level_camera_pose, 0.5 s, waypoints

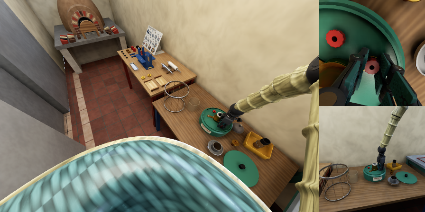R 521 808 413, 0 100 0, -59 0 -81, 23. Base. Camera 1621, 0 79 61, 100 0 0
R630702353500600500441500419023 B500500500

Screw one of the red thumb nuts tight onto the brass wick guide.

R630702353500600500413500450015
